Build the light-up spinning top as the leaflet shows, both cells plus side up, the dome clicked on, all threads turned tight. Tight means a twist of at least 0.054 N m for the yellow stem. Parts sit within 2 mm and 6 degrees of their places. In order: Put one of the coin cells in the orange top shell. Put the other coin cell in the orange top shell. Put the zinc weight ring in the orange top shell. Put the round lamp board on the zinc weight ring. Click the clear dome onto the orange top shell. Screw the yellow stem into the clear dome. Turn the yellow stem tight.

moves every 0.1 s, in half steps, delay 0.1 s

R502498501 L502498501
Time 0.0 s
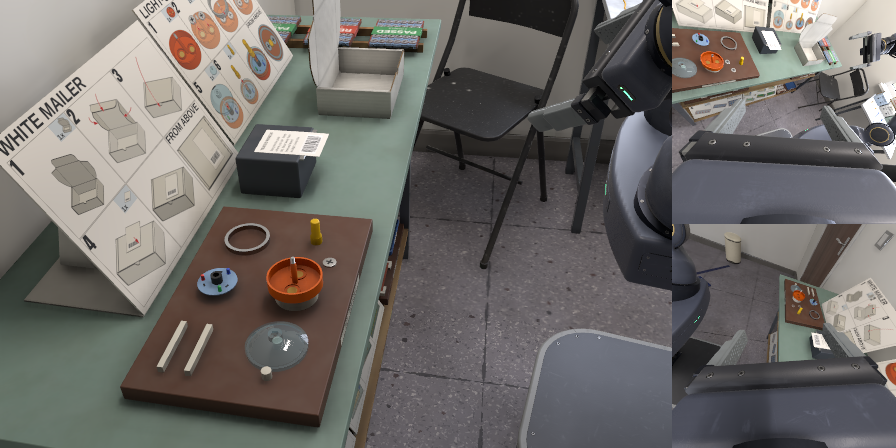C537 R549588531466543417410460516110e637530561 L551574405466558574564457564110e634526407

B505501500
B518503500
L498500499 B532506500
B537507500
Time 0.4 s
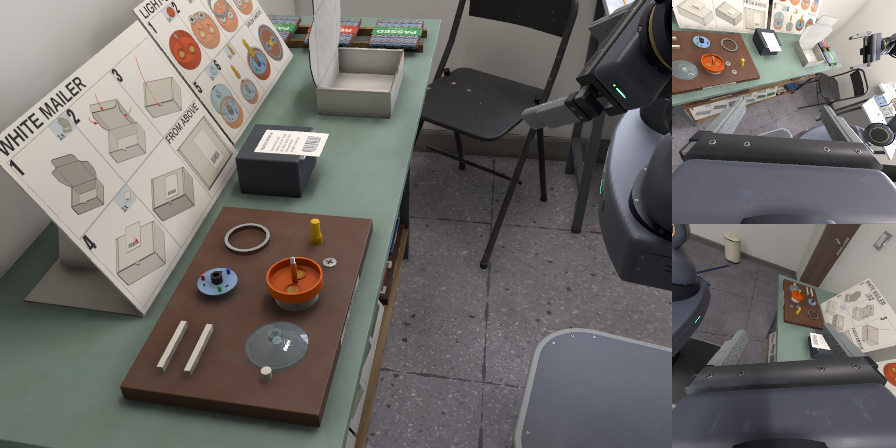C537 R546588532465543417410459516110e635530561 L548573406465558574564457564110e631526408

B531506500
B515503500
hold
R511496497
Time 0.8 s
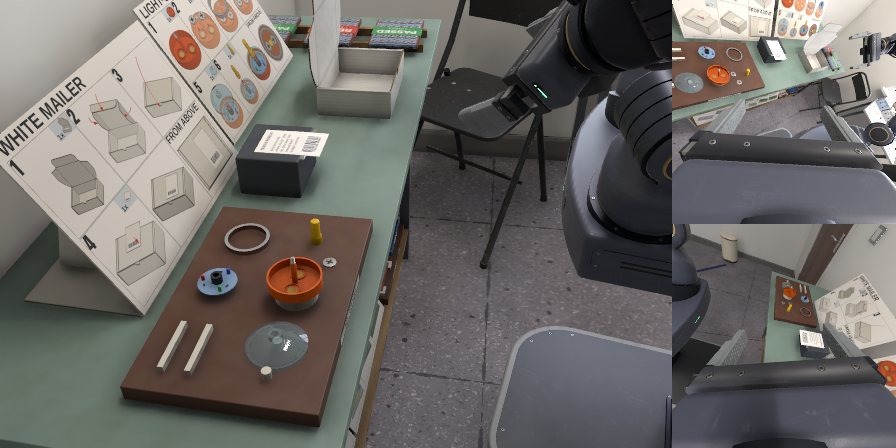C537 R534588534466543417410460516110e623530564 L537574408466558574564456563110e619526411

hold
hold
hold
hold
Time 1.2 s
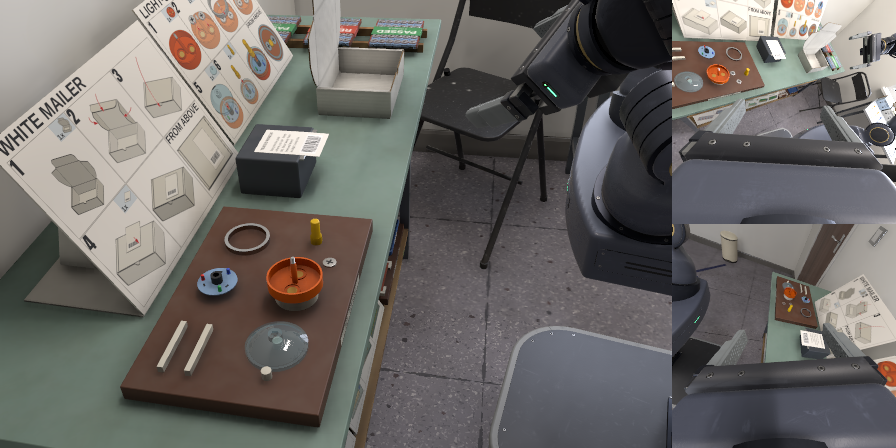C537 R534588534466543417410460516110e623530564 L537574408466558574564457564110e619526410

hold
L489522509492506500460
L473546519484512499460
L457570531475518499460
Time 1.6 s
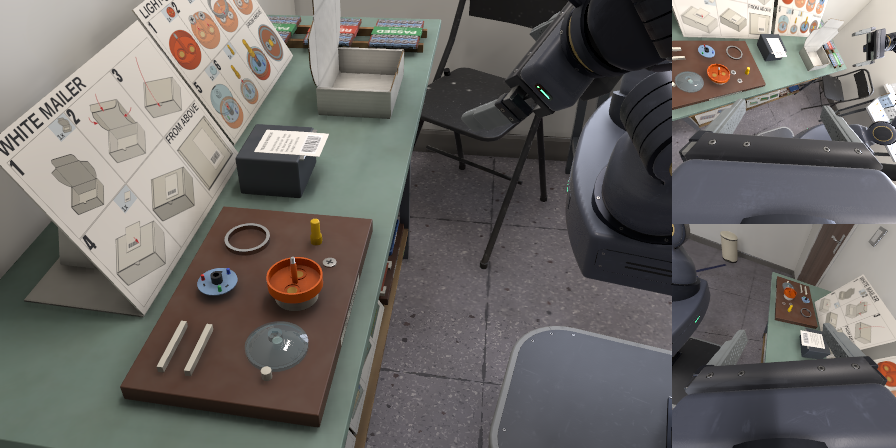C537 R535588534466543417410460516110e623530564 L535578410469562572566460563110e617526410

L450584535471522499500
L447592536467524498460
L445592536467524498460
L445594537466524500460
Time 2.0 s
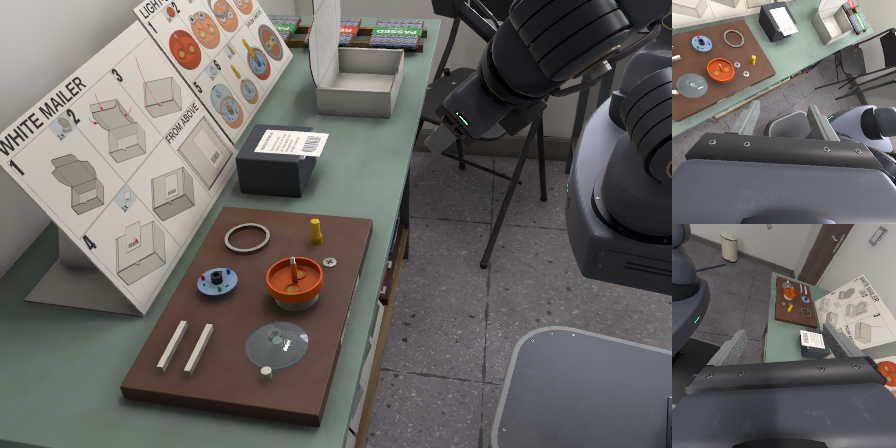C537 R534588534466543417410460516110e623530564 L524596418481577561576472558054e604525407

L443592535466524500473
L446590534466522500500
L444590533467522498500
L443590535467524498500
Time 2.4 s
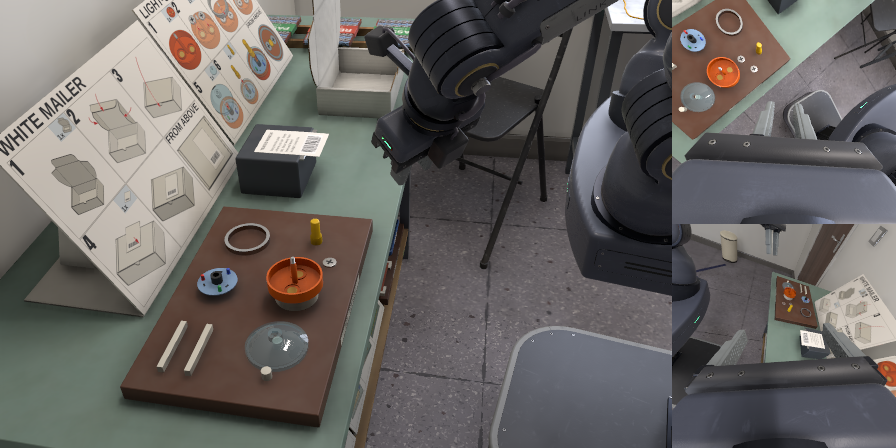C537 R534588534466543417410460516110e623530564 L513613424489588547584483551027e591525406

L443588535466524500500
L444588533466524500500
L442590532466524500500
L442586532466522500500
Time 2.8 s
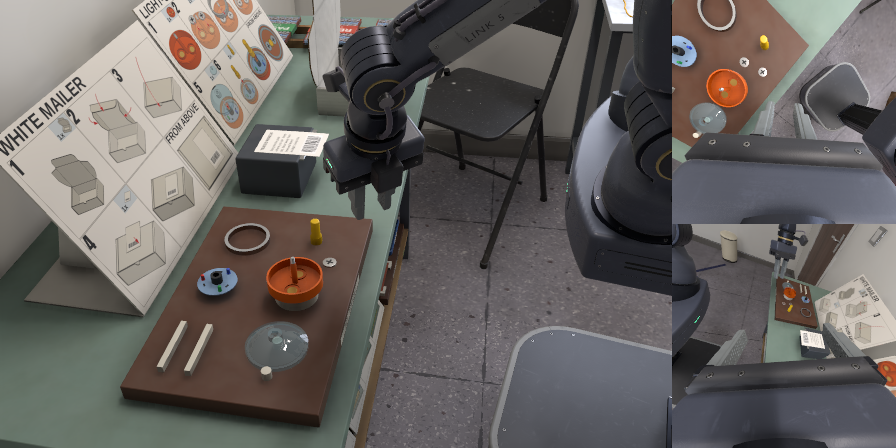C537 R534588534466543417410460516110e623530564 L501632431497596527592492538027e569529409

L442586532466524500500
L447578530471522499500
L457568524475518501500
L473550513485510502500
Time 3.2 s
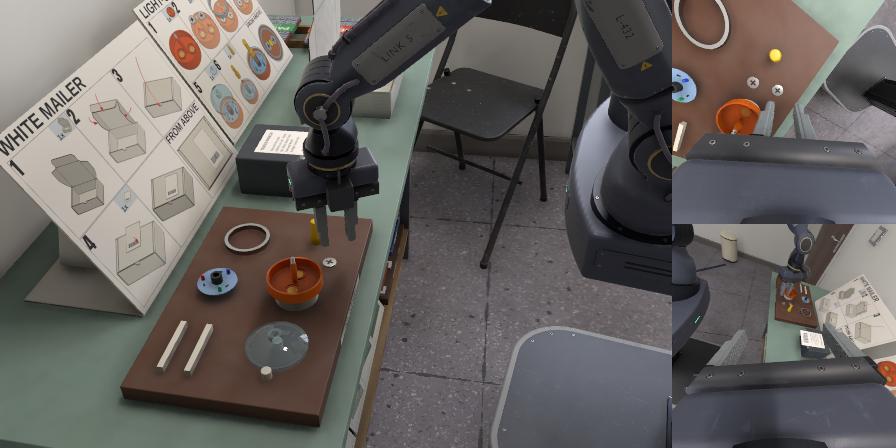C537 R534588534466543417410460516110e623530564 L489651439501600503598499522027e545539423

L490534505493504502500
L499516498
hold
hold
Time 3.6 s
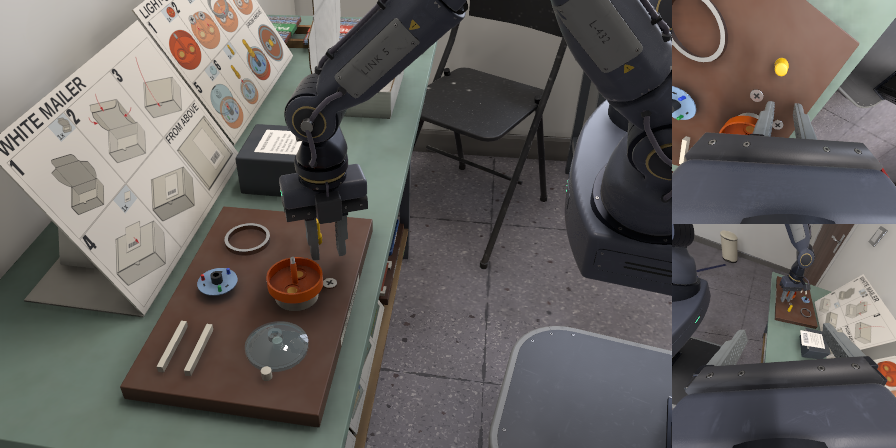C537 R534588534466543417410460516110e623530564 L487655439500600500598500520027e541541426

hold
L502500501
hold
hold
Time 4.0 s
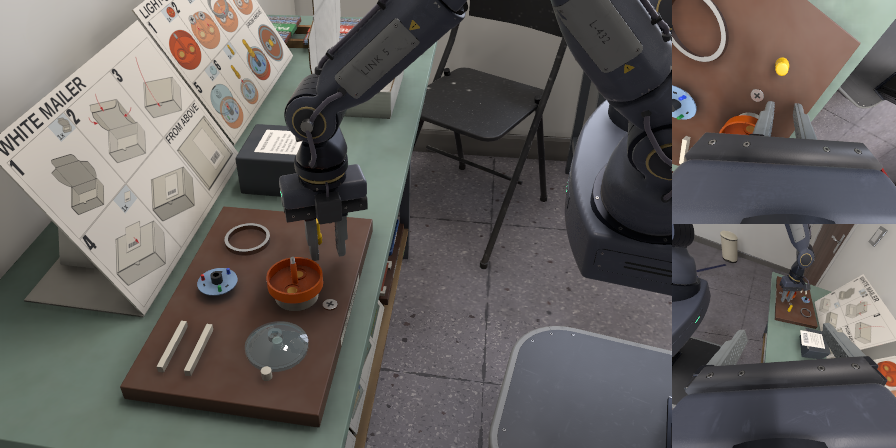C537 R534588534466543417410460516110e623530564 L487656439500600500598500520027e541541426

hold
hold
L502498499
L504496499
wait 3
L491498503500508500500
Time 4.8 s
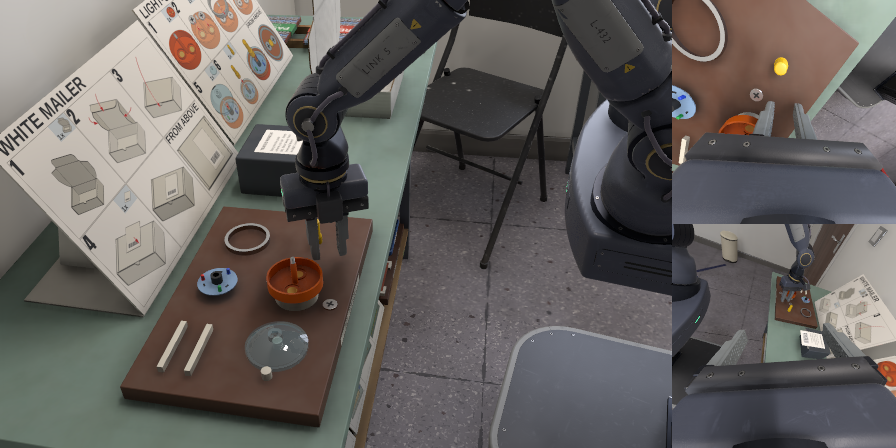C537 R534588534466543417410460516110e623530564 L488655439500600500598500520027e542541426

L479498508500518500500
L466498515500528500500
L459498519500532500500
L457498518500536500500
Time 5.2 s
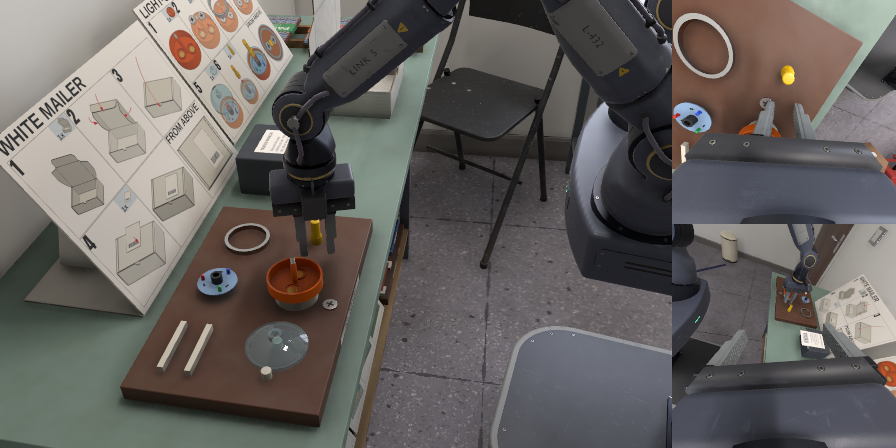C537 R534588534466543417410460516110e623530564 L482655442500600500600500506027e539543426

L455498518500536500500
L455498518500536500500
L454498519500536500500
L457498518499536502500
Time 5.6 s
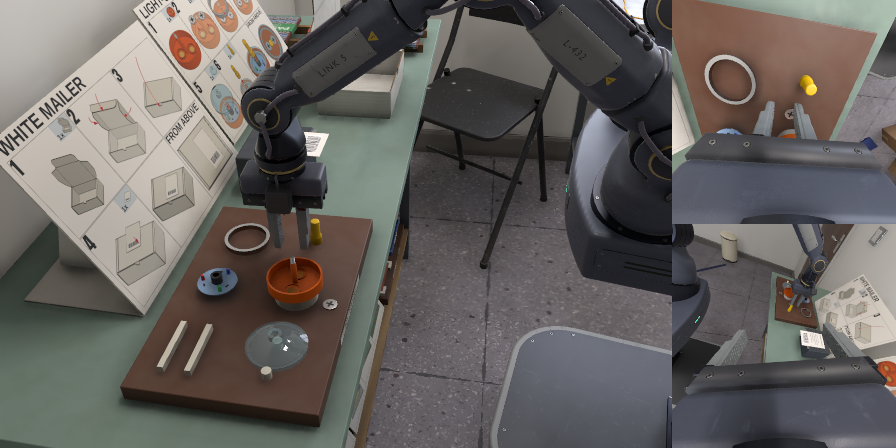C537 R534588534466543417410460516110e623530564 L472655446501600500597499478027e532550428

L457496518499536502500
L461496517500534500500
L466498515500528500500
L476498511500520500500
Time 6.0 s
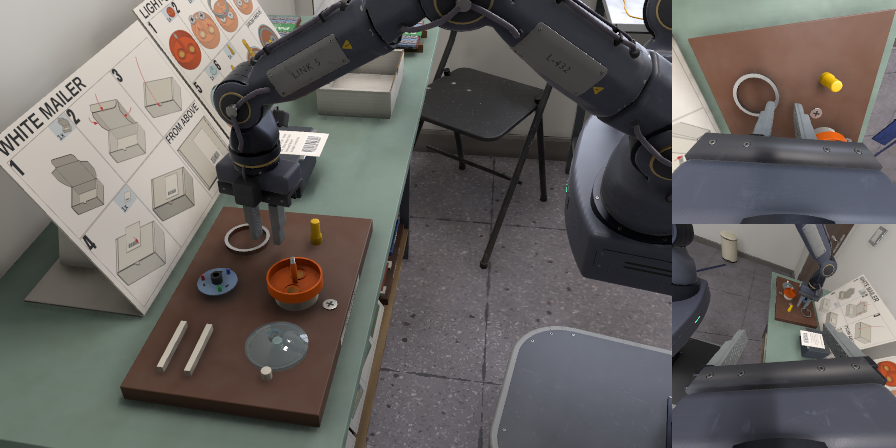C537 R534588534466543417410460516110e623530564 L463655450501600500590499455027e528556430

L483498507500514500500
hold
hold
L500498500501500502500
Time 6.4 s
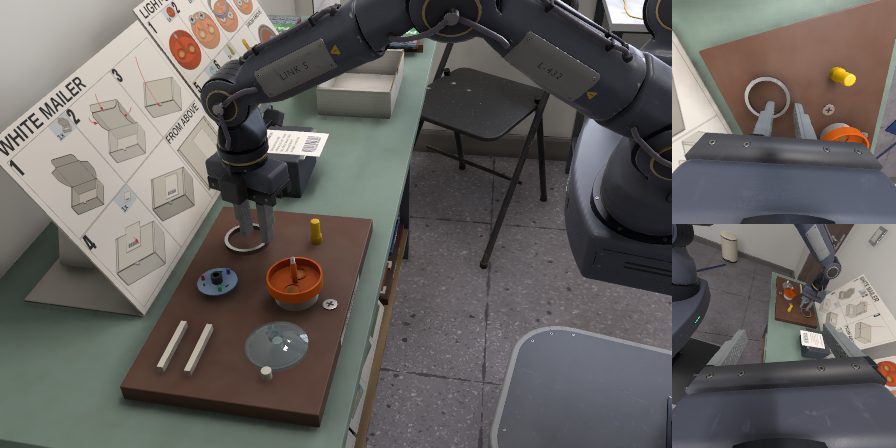C537 R534588534466543417410460516110e623530564 L461655451501600500587499450027e526558430

hold
hold
hold
L496498501500492500500
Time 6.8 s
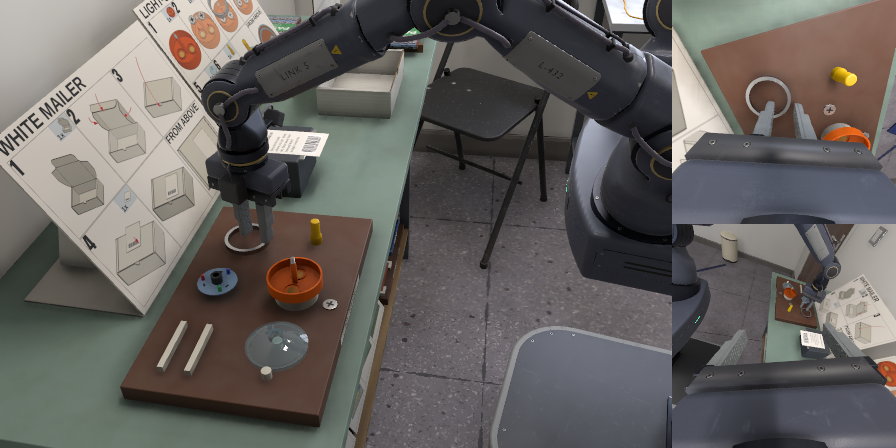C537 R534588534466543417410460516110e623530564 L461655451500600500586500450027e526558430

L487498502500480500500
L478498504500470500500
L474500504500464500500
L471500506500460500500
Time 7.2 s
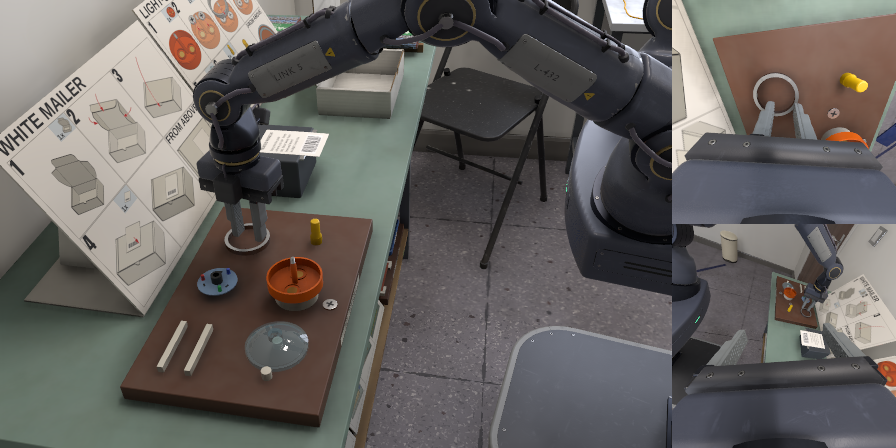C537 R534588534466543417410460516110e623530564 L456655451500600500594500467027e524561433

L470498508500462500500
L474496504500464500500
L478498504500470500500
L484500504499478502500
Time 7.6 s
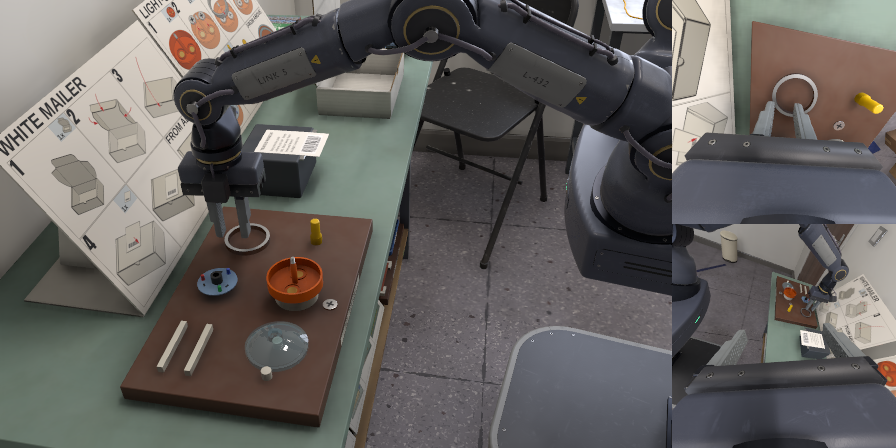C537 R534588534466543417410460516110e623530564 L451655453501600500600499492027e521567436

L489498503499486502500
L496498501500492500500
hold
hold
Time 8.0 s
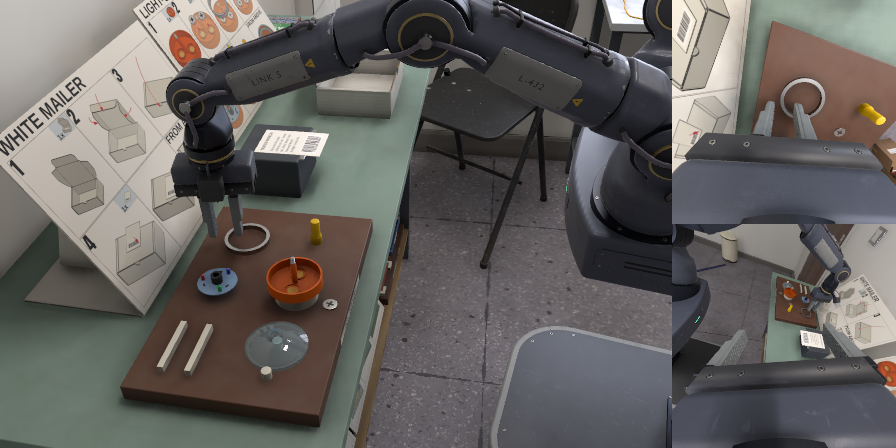C537 R534588534466543417410460516110e624530564 L449655453501600500600499499027e521568437

hold
hold
L502498499499492502500
L505498497499482502500
L506498494500472500500
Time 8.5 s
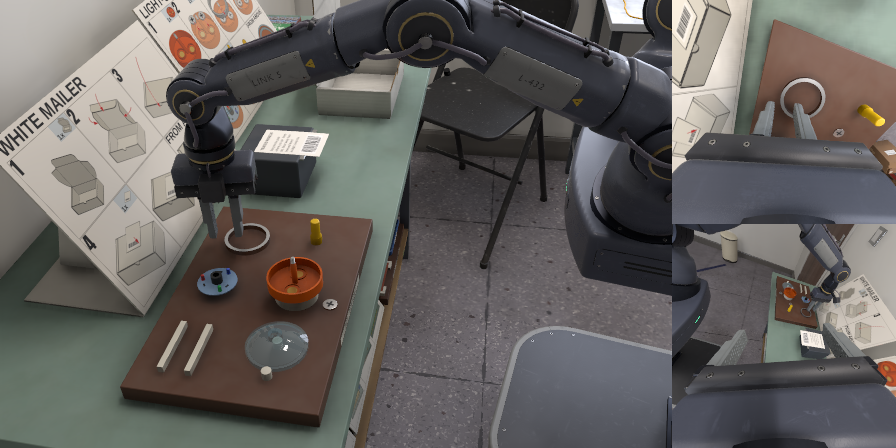C537 R534588534466543417410460516110e624530564 L449655453500600500600500503027e521568437

L509498492500466500500
L509498492500464500500
L508498494500464500500
L509498492500464500500
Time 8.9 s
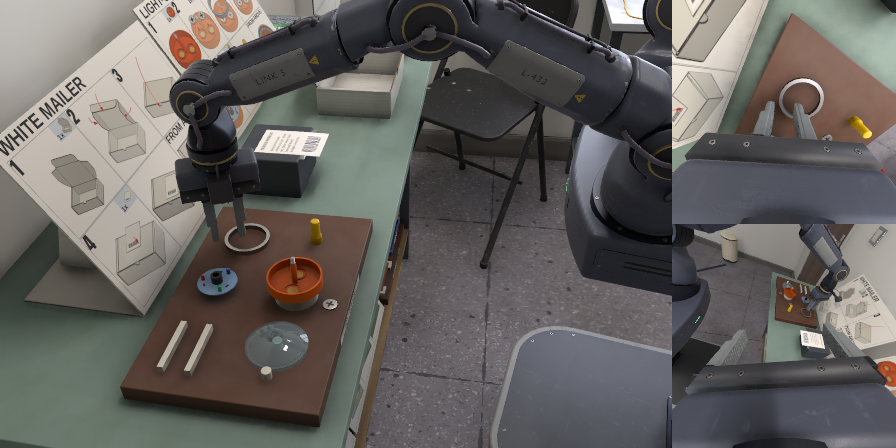C537 R534588534466543417410460516110e623530564 L450655451500600500596500529027e522566438

L508498494499464502500
L509496492499464502500e504492495
L509498492500464500500
L507498492500468500500
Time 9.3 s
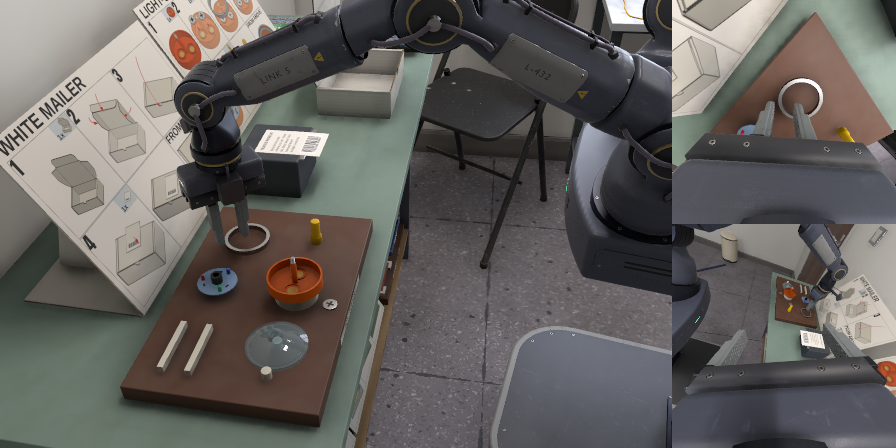C537 R534588534466543417410460516110e623530564 L452654450500600500587500550027e523565438

L506500495500472500500
L505498497500478500500
L505498497500486500500
hold
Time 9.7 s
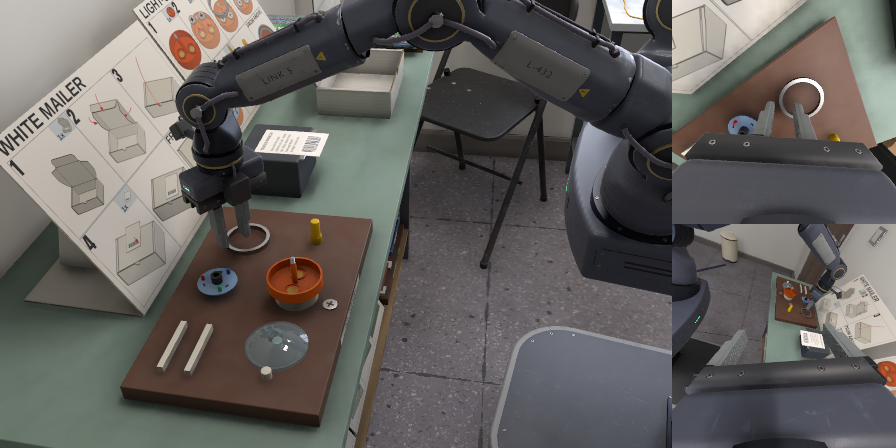C537 R534588534466543417410460516110e623530564 L452655449500600500576500565027e523564438

L502498499500498500500
hold
hold
hold
L509482497499504502500
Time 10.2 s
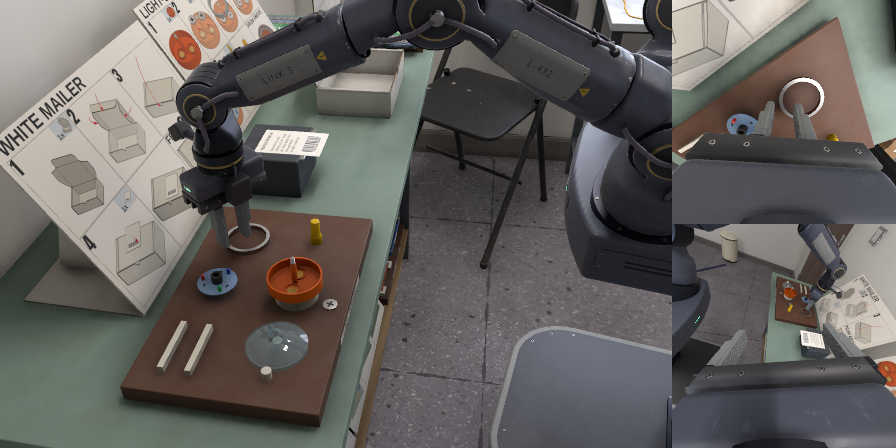C537 R534588534466543417410460516110e623530564 L453655449500600500575500566027e523563438

L519468491499508502500
L544472480500520500500
L569490473501532498500
L581502468500538500500
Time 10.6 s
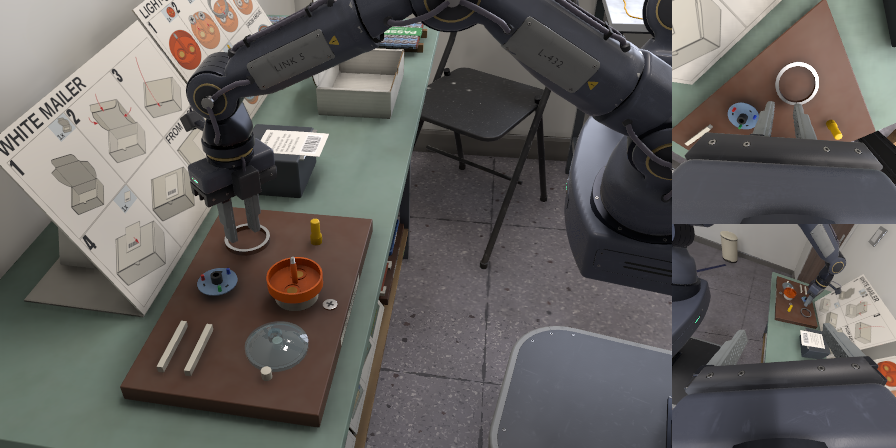C537 R534588534466543417410460516110e623530564 L461651445500600500583500556027e529554434

L579502468500538500500
L572502470500534500500
L562506475501530498500
L541514483501518498500
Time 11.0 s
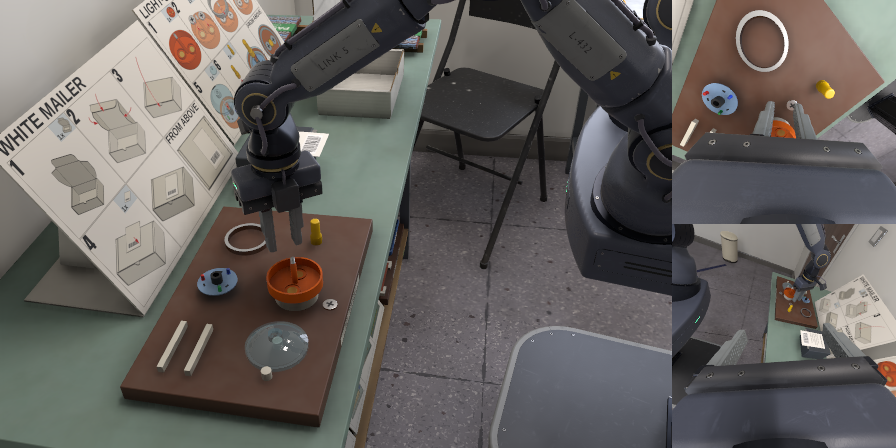C537 R535588534466543417410460516110e623530564 L475652439499600500594501534027e537546427

L519518491500508500500
L505514497500502500500
hold
hold
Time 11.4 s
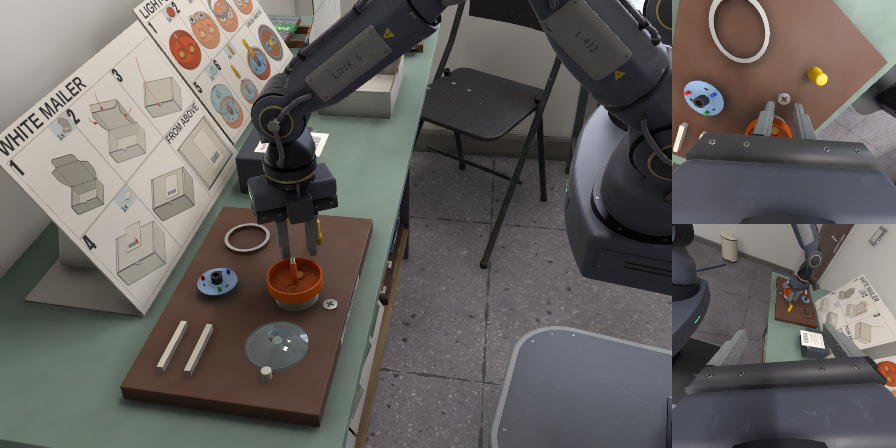C537 R534588534466543417410460516110e623530564 L477655438500600500595500530027e537546426

L502498501
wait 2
L502500501
L500506500
L500510500
L500510500
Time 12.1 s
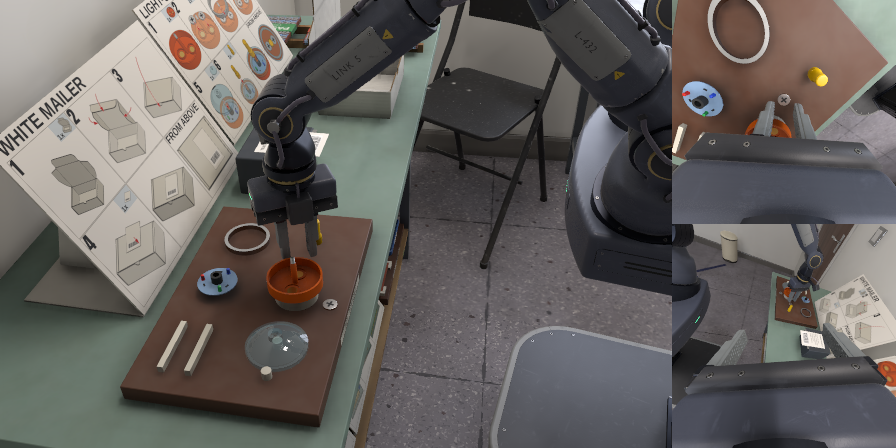C537 R534588534466543417410460516110e623530564 L477656438500600500595500530027e536547427

L502510501
L502510501
L502512499
L502512499
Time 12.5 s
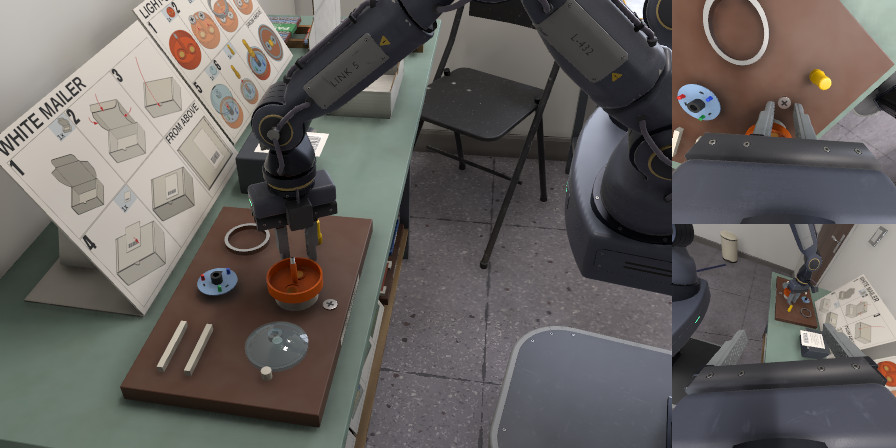C537 R534588534466543417410460516110e623530564 L477658439500600500595500530027e535548427

L502512499
L502510501
L502506501
L502502499
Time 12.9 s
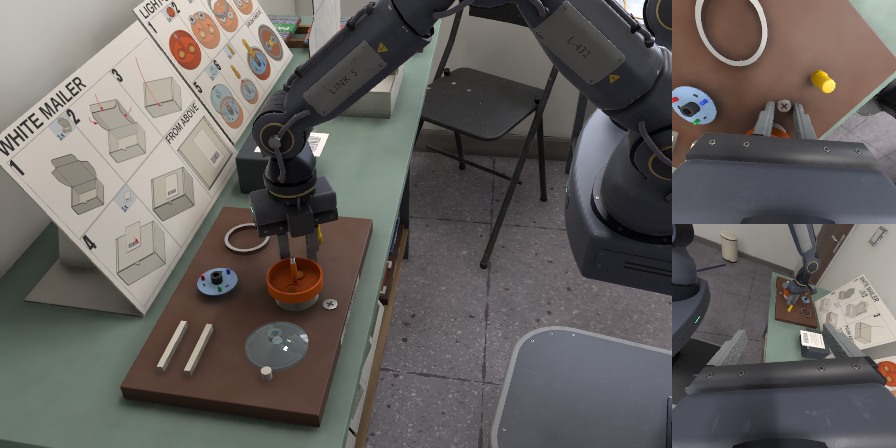C537 R534588534466543417410460516110e623530564 L477660439500600500595500530027e534549427

L502498501
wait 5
L501498498500500500485
hold
hold
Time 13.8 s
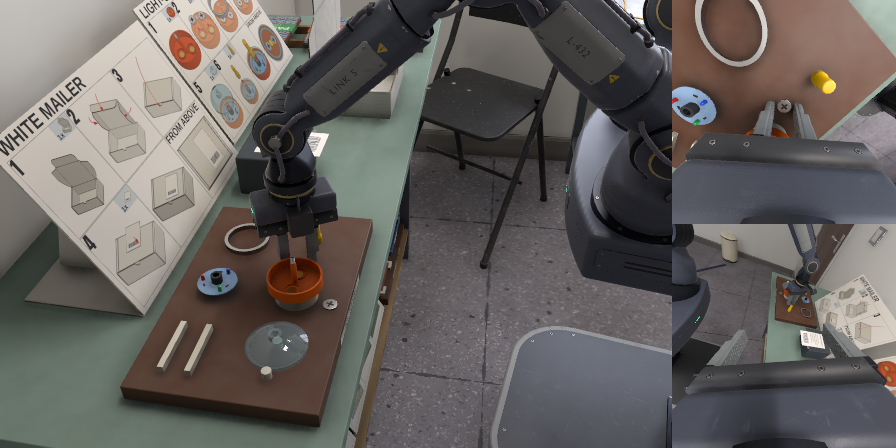C537 R534588534466543417410460516110e623530564 L477660438500600500595500530027e534549427

hold
hold
hold
L502488501500500500493
L502470501
